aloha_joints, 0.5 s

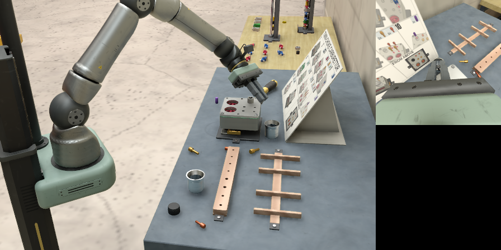R joints -7 36 -4 93 -62 58 -66, 644 -130 131, 21 -77 -60, -95 -30 5, 9. Torso joints 478. Base. Camera -150 -1234 746, 37 80 -47, 90 -44 -4
[-0.127, 0.631, -0.072, 1.622, -1.091, 1.020, -1.150, 0.08, 0.478, 0.000, 0.000, 0.000]

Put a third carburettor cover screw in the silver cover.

[-0.325, 0.803, -0.133, 1.472, -1.205, 1.235, -0.940, 0.00, 0.478, 0.000, 0.000, 0.000]
